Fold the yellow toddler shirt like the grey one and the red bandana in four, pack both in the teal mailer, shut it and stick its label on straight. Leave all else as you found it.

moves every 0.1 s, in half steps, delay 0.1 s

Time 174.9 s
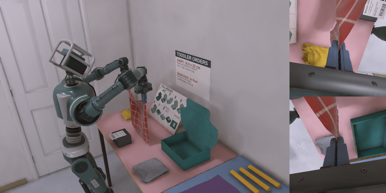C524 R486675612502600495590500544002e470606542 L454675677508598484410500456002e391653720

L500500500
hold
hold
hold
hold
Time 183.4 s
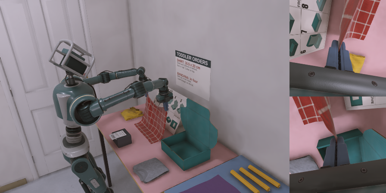C524 R523704634507600503590493543002e480632570 L489704703513599492411508456002e406658710

R514530514 L515528514503500503500
R511532513 L514530514503500503500
R508534512501500502500 L510534511501500504500
R505536509 L505536509503500503500
R500538506501500496500 L501538508505500496500
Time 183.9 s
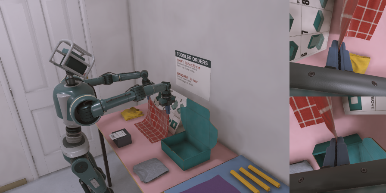C524 R526714638505600503590495544002e479643578 L493714707509599494410506456002e412661704

R496540506503500490500 L496540506506500492500
R493544505506500487500 L491544505506500487500
R492546503508500487500 L491546503506500487500
R492542501507500485500 L490542501508500487500e464518525
R489538500507500485500e510506480 L489538498507500485500
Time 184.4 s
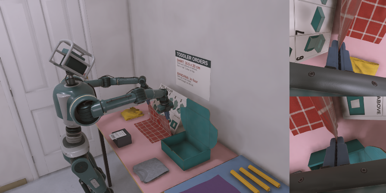C524 R524726639516598508588482543002e480644574 L491726708520598501412518456002e404667710

R486534496507500485500e508502476 L486536496507500485500
R483534493507500485500e508502474 L483534493507500485500
R481530490507500485500e508502474 L480530492507500485500
R477528489507500485500e508508469 L476528492507500485500
R475526490507500485500e508512474 L474526488507500485500
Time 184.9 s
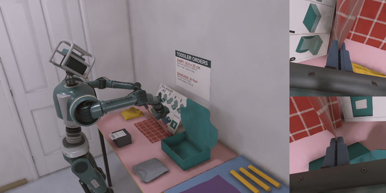C524 R519735637530594515585466541002e483645567 L486735706534594507416534458002e393672716

R474528488507500485500e507514476 L474526486507500485500
R474528488507500485500e507524476 L474526488507500485500
R474526488507500485500e507532472 L475526490507502485500
R476526487505500485500e505536473 L474528488506500487500e479512505
R477524489506500487500 L474526488506500487500e470516504
